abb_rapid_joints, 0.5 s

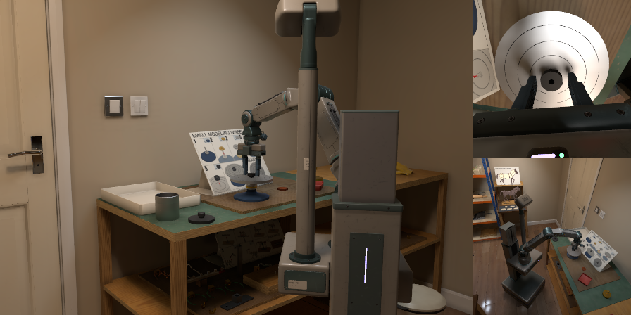R joints -27 36 22 75 -14 71 -107, 507 385 120, 0 0 -100, -39 -92 0, 47. Torso joints 388. Base. Camera -1281 130 419, 98 17 -13, 17 -98 0
MoveAbsJ [-27.0,36.4,22.5,75.3,-13.8,70.9,-106.9], vmax, fine, tool0;
g_MoveTo 46.7;
Set_torso [388.1];
Set_base [0.0,0.0,0.0];

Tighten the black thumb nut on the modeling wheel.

MoveAbsJ [-21.1,38.7,32.9,75.0,-20.9,72.4,-158.6], vmax, fine, tool0;
Set_torso [389.1];
